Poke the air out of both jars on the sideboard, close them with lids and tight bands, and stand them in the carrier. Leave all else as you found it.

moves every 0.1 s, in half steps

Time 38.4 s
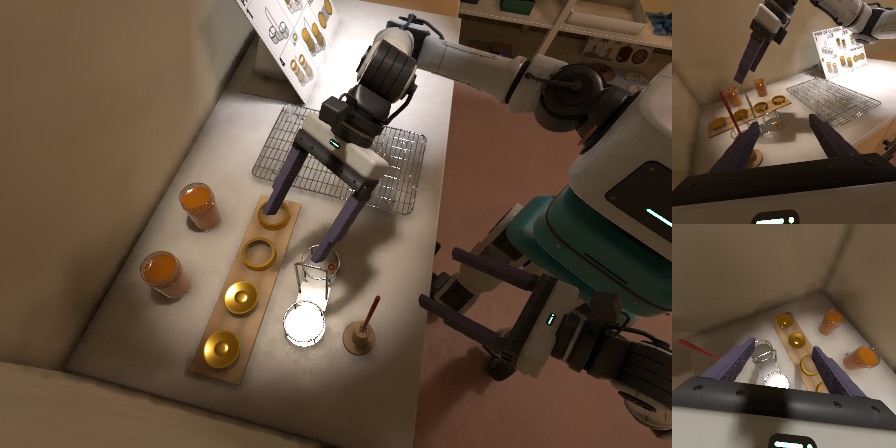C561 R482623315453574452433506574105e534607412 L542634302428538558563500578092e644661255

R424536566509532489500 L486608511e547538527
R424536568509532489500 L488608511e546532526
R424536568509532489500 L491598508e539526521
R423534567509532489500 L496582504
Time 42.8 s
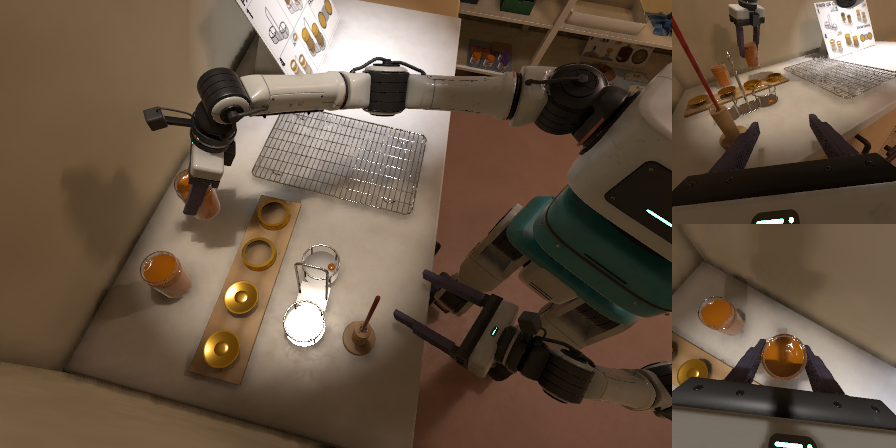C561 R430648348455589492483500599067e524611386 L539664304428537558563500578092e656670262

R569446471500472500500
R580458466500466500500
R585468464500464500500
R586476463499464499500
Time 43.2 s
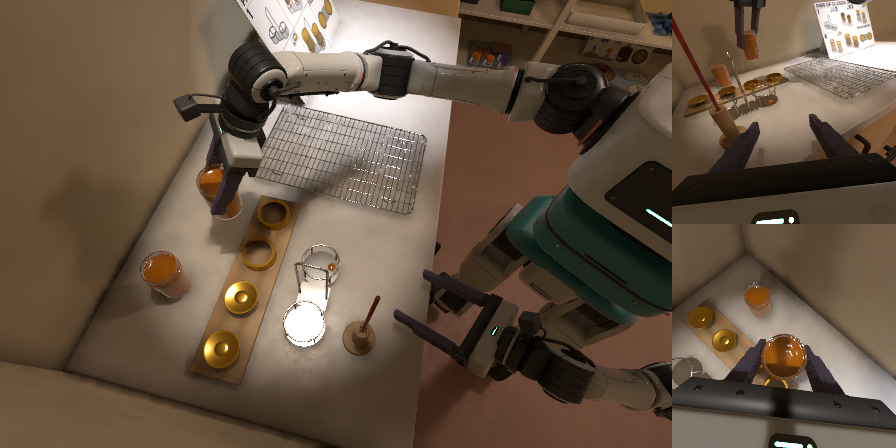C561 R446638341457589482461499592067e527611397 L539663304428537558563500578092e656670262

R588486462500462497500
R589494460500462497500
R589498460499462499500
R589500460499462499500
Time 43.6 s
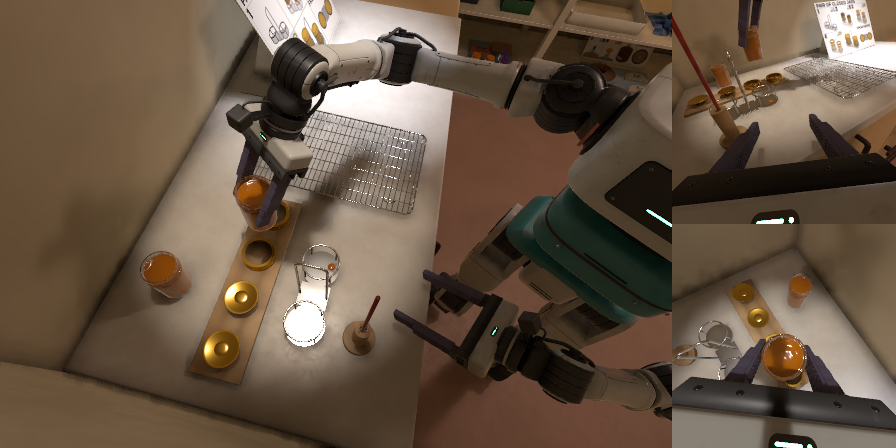C561 R465637333464589471437499578067e531609406 L539664304428537558563500578092e656670262

R589500460499462499500
R589500460500460497500
R590500462501460499500
R590502462500462500500
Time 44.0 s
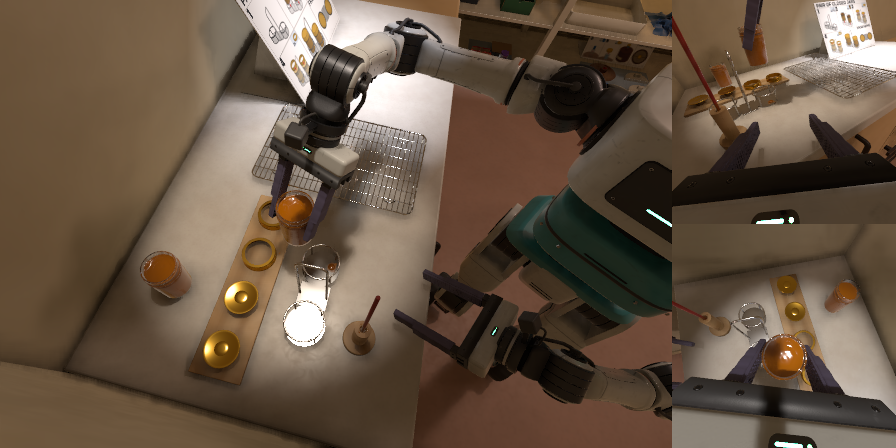C561 R484637325474589463417499556067e534608411 L539664304428537558563500578092e656670262

R590506465499464499500
R592512466499462499500 L500500500
R593522468499464499500
R592530469499466499500
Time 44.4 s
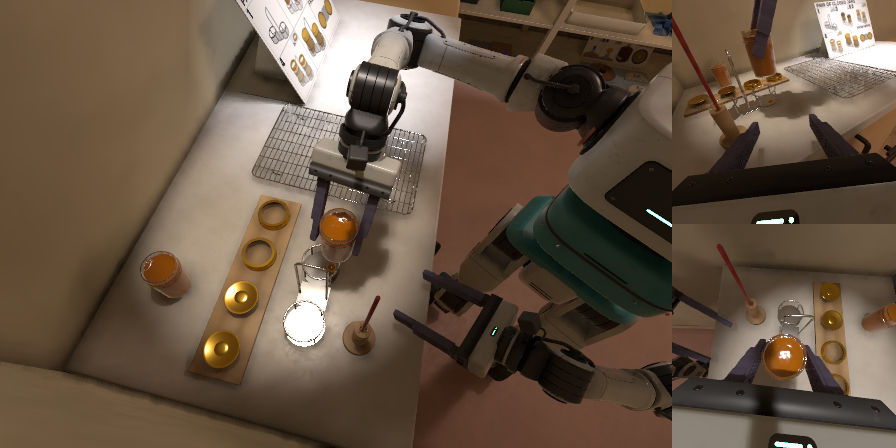C561 R504640317485589457405499532067e536606414 L539664304428537558563500578092e656670262

R593538470501466499500
R586546477501470499500
R573552481499476499500
R550554489499482499500
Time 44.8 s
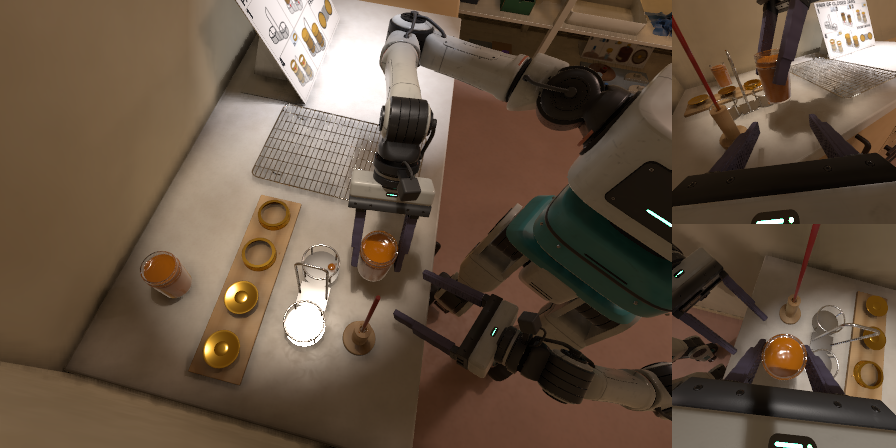C561 R522651312495589454401500510067e537607415 L539664304428537558563500578092e656670262

R526556495
R509548497500496500500
R503536500
R500522500
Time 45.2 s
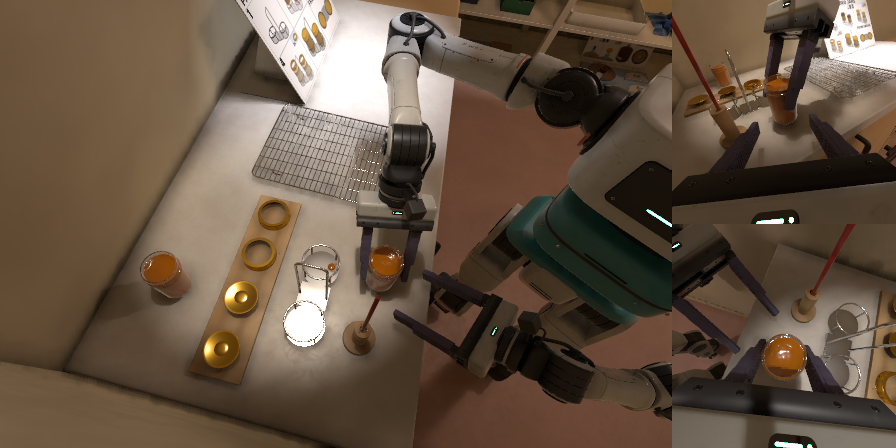C561 R526661311498589454400500505067e537607416 L539664304428537558563500578092e656670262

R499512501
R500504500
hold
R501498501
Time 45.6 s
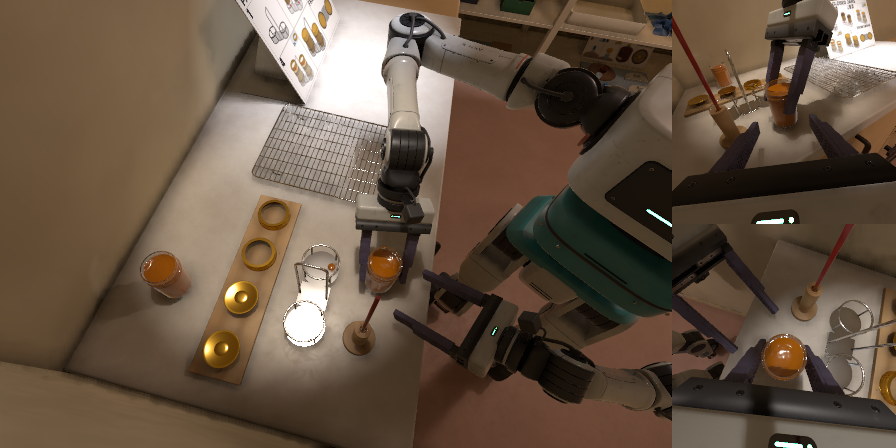C561 R526663311497589454400500505067e538608416 L539664304428537558563500578092e656670262

hold
hold
R500500500500500500533
hold
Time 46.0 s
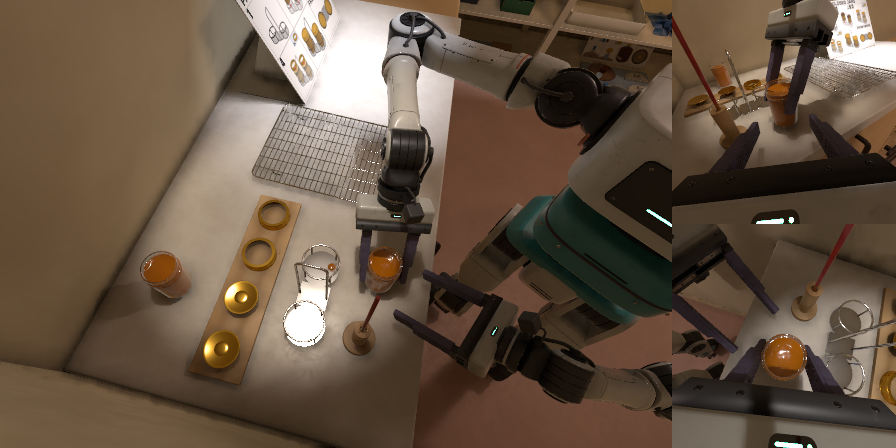C561 R526663311497589454400500505067e538608417 L539664304428537558563500578092e656670262

hold
hold
hold
hold
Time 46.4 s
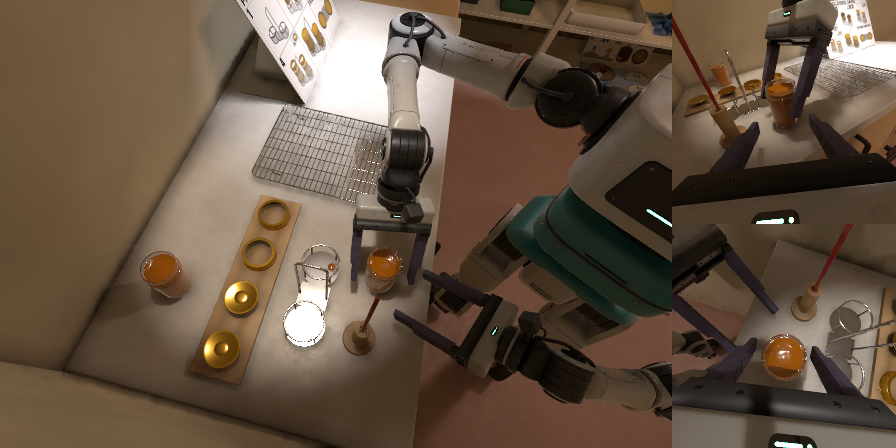C561 R526663311497589454400500505100e538608417 L539664304428537558563500578092e656670262

R500494500
R500482500
R500460500
R497436500500502500500
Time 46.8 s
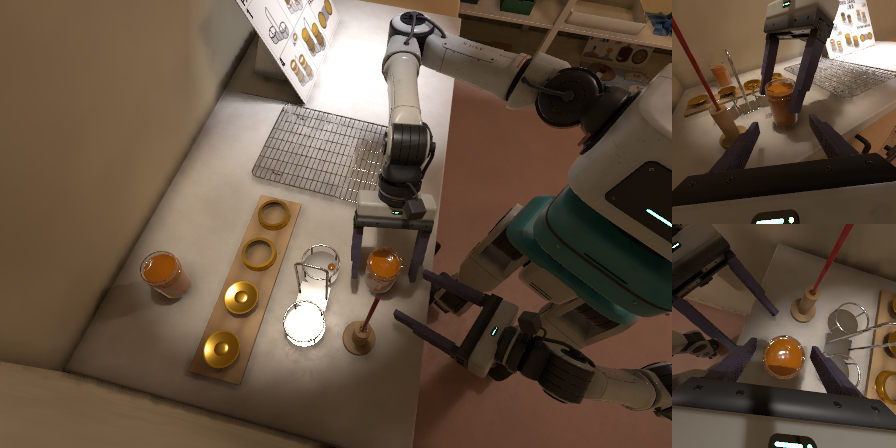C561 R526659311497589454400500505100e537607416 L539664304428537558563500578092e656670262

R486424502500506500490
R469426505500510500500
R447432505500514500500 L496502504500500500497
R426440506500522500500 L490504510
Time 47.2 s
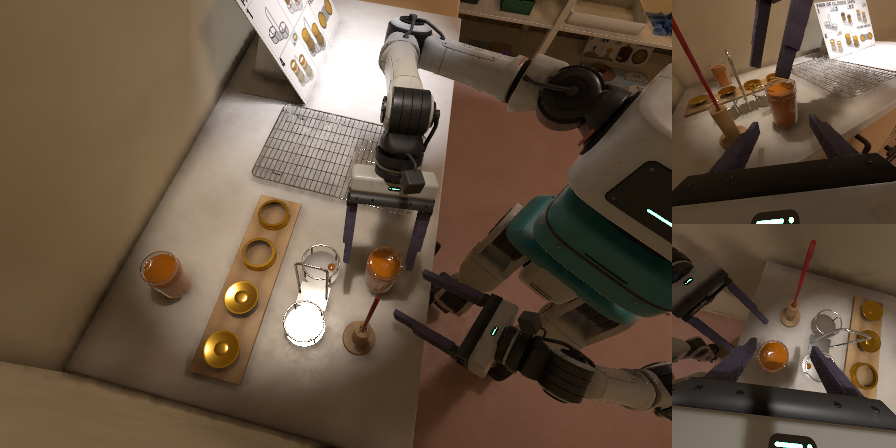C561 R519643312494589454401500513100e535608413 L539664305428537558563500578092e656670262

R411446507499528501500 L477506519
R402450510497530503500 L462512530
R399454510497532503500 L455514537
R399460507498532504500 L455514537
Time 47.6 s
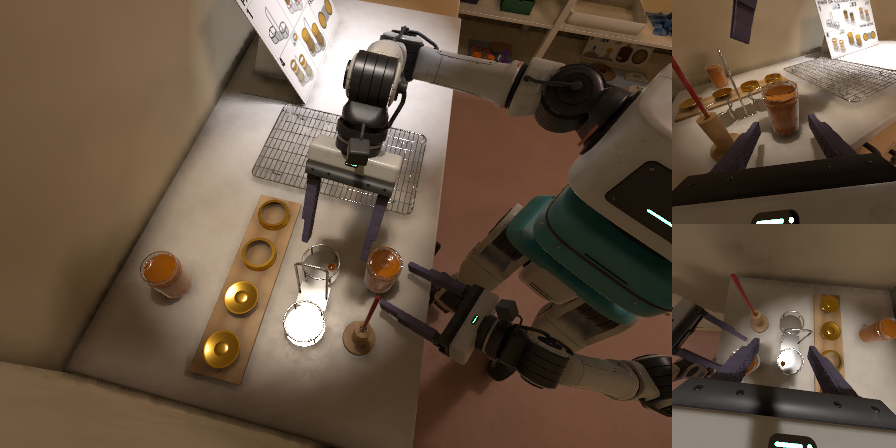C561 R499631314484588455406500534090e531610406 L532666310428537558563500578089e650668265

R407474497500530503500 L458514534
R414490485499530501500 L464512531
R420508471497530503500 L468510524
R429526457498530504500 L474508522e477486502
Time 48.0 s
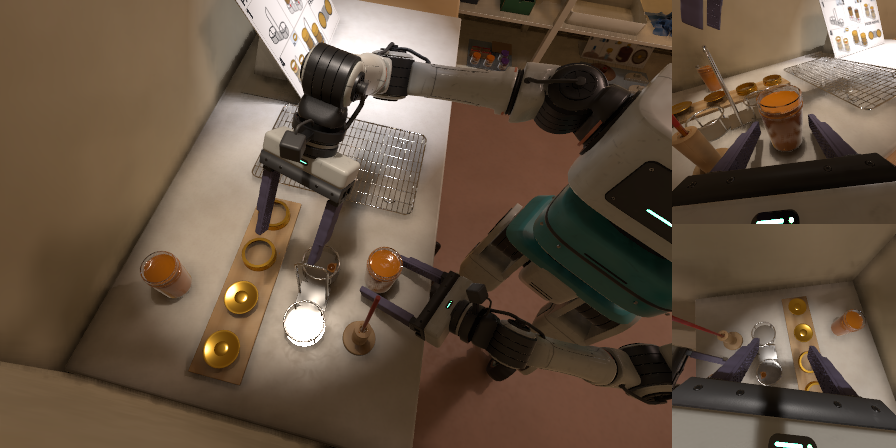C561 R480629311474587459416500554090e526612394 L523669317428537558563500578089e643666270

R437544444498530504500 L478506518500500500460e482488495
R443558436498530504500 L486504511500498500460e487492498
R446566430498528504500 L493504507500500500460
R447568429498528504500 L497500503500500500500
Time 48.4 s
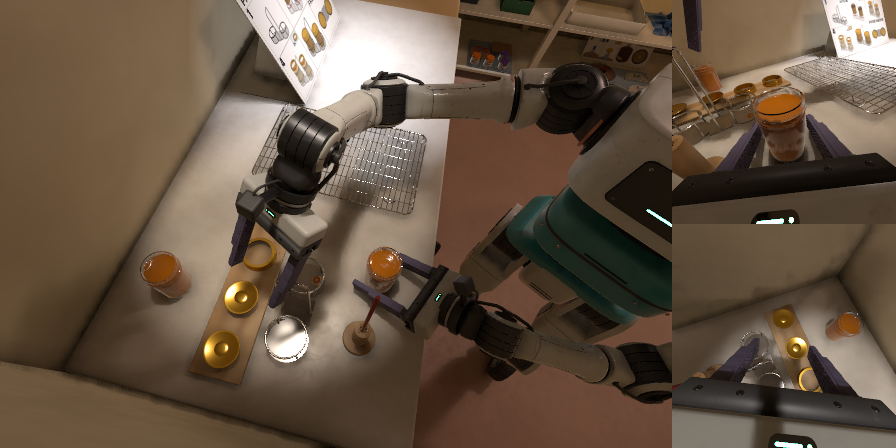C561 R467640298465587465429500571090e523616380 L520670320428537558563500578070e640663269

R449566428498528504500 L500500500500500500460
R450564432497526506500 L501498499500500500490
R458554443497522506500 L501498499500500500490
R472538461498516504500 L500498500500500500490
